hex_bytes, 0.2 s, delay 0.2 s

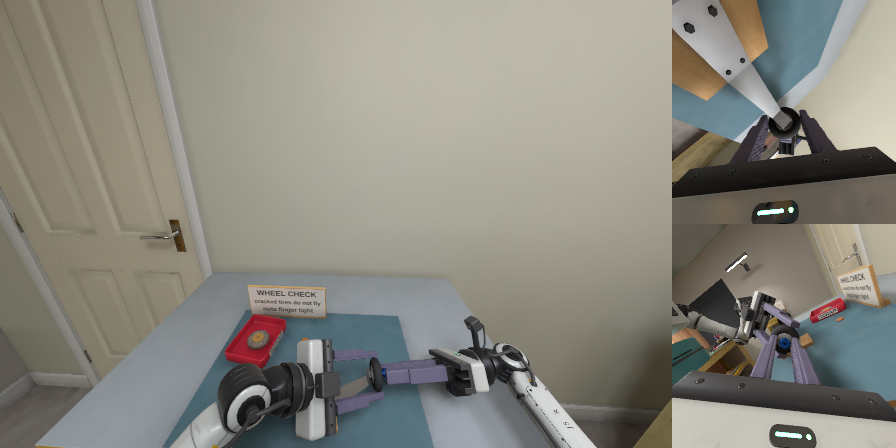R 108 445 321, -100 0 -9, -7 62 78, 27. L 75 446 321, 78 45 44, -7 -63 77, 58. Base. Camera 538, 0 35 94, 100 0 0

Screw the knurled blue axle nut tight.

8017FF8007F87EB2C4CAA800800800800800800A0C800800800
